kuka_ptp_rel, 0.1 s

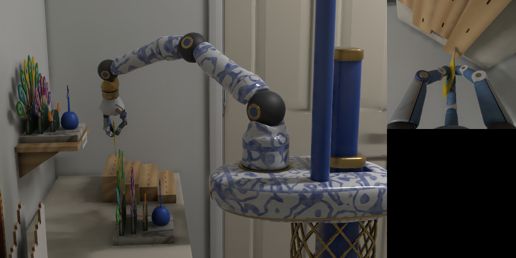R joints 52 55 31 62 -49 64 -15, 535 -448 965, -1 -36 -93, 100 0 -1, 7, tips 0 -12 147, 10 6 147, -10 6 147. Torso joints 552. Base. Camera 385 1615 1394, -7 -98 -20, -100 7 -1

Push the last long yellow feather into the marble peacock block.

PTP_REL {A1 0.04, A2 -0.02, A3 -0.01, A4 0.09, A5 0.00, A6 -0.06, A7 0.01}
GRIP(2.1)
SET_index({index_x -1.9, index_y -0.7, index_z 0.2})
SET_middle({middle_x -4.2, middle_y 2.5, middle_z -0.8})
